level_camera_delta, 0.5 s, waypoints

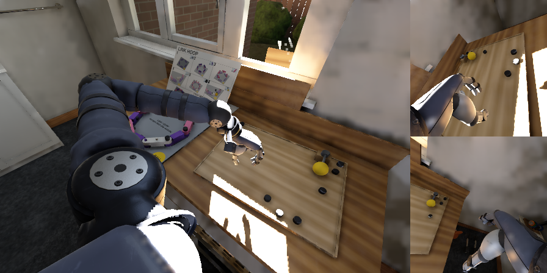R 426 223 90, 0 100 0, 83 0 56, 96, tips 15 -12 123, 21 106 124, 4 106 125, -13 107 122, -28 104 102. L 139 469 374, 0 100 0, -100 0 -7, 43, tips 15 -18 124, 23 -76 125, 6 -75 125, -10 -40 66, -22 -39 60. Head 56 43. Camera 1284, 0 68 73, 100 0 0

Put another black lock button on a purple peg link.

R501500500500500500500 L567530402499539500501t500500500i500500500m500500500r500500499l500500500 E499500
